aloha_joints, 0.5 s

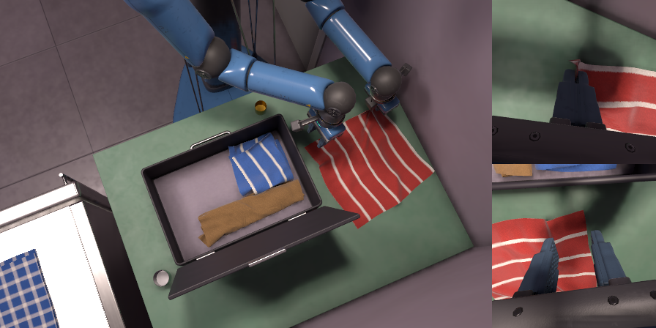R joints -47 19 83 -7 -103 -53, 415 107 134, 6 -10 -99, -99 -15 -5, 40. L joints 14 -8 99 -12 -88 -93, 375 339 41, 0 21 -98, 98 19 4, 2. Torso joints 774. Base. Camera 674 -210 1339, -21 8 -97, 37 93 0
[0.250, -0.138, 1.719, -0.207, -1.530, -1.623, 0.03, -0.821, 0.329, 1.449, -0.118, -1.805, -0.924, 0.42, 0.774, 0.000, 0.000, 0.000]

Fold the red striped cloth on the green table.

[0.252, -0.138, 1.718, -0.207, -1.530, -1.626, 0.00, -0.832, 0.353, 1.253, -0.120, -1.649, -0.913, 0.42, 0.774, 0.000, 0.000, 0.000]
